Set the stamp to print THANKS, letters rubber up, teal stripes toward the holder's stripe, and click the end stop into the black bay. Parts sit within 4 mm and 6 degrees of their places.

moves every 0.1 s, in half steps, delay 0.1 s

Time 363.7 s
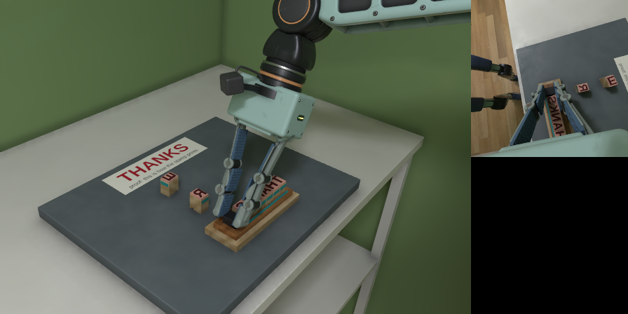C533 R505607380472590466422499563023e594520357

R502502501
R502498501
R502496501
R502492501
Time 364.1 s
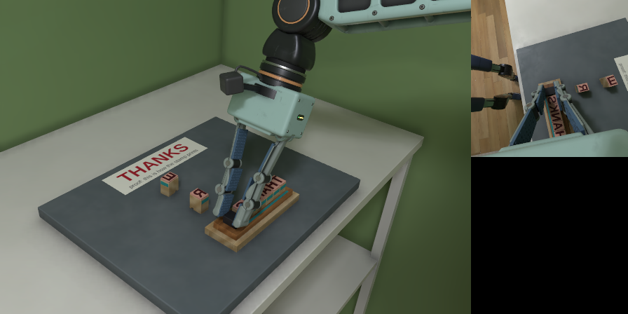C533 R505607381472590465422500562023e594520356

hold
hold
hold
R501504498
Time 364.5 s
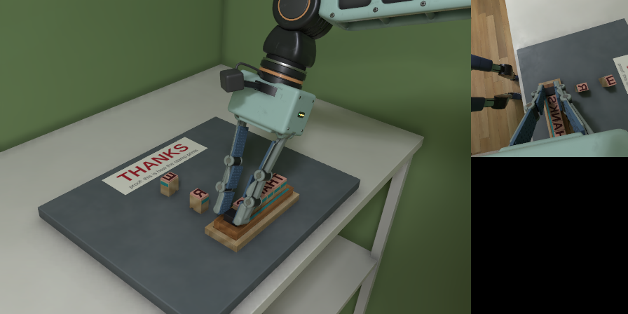C533 R505606381472590466422500562023e594519356

R501508498
hold
R500502500500500500517
hold
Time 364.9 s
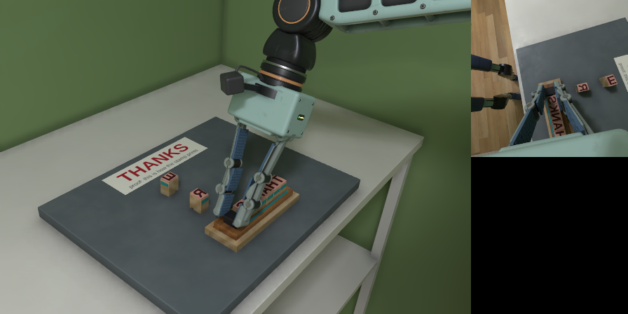C533 R505607381472590466422499563023e594520356

hold
R500500500
R500496500e502506501
R500484500
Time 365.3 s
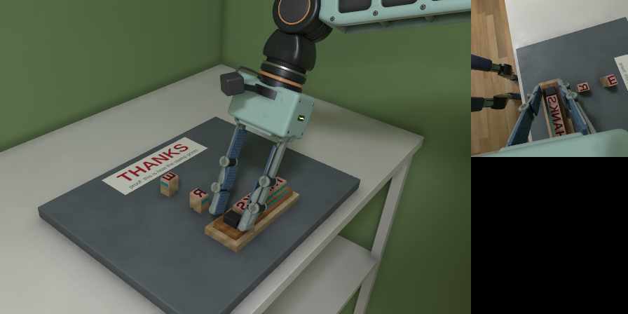C533 R505607381472590466422500562040e594520356

R501470498
R505456491
R511446481498500499530
R521436468
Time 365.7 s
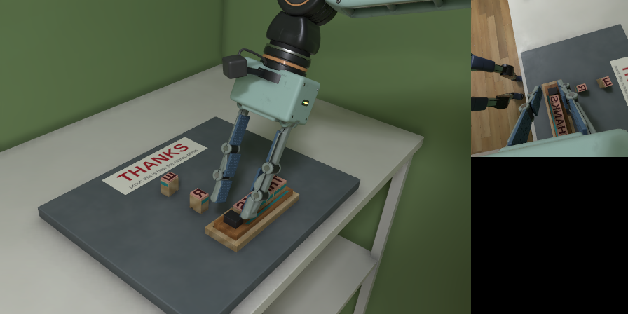C533 R506600379472590466422500563040e596517355

R526434459500500500500
R523434465e534460476
R514438476
R504464489
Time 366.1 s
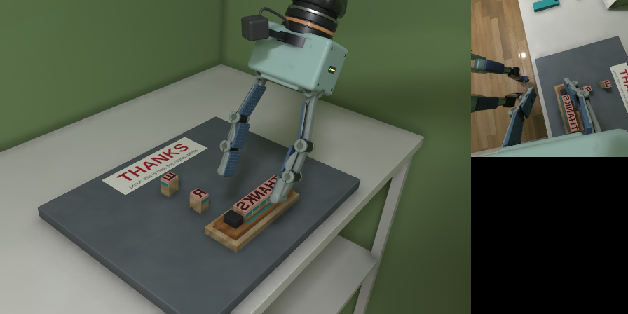C533 R511585372472590467422499563070e603506350

hold
hold
R500502500
hold
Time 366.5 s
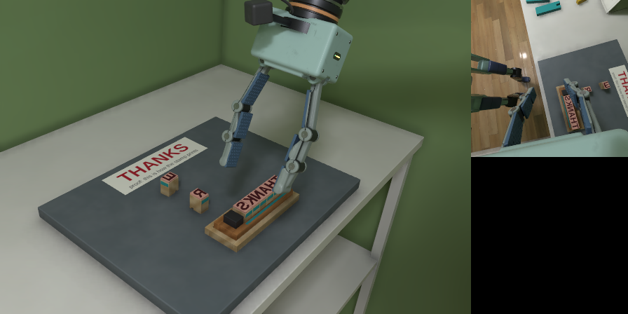C533 R511582371472590466422500563070e604504349

hold
hold
hold
hold
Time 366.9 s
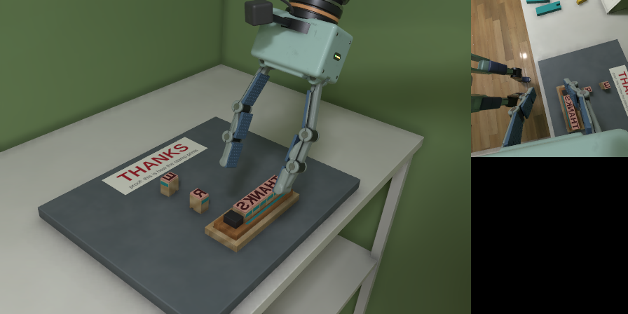C533 R511582371472590466422500563070e604504349

hold
hold
hold
hold
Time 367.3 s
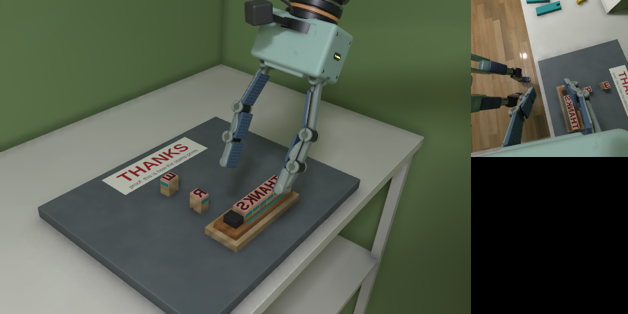C533 R511582371472590466422500563070e604504349

done
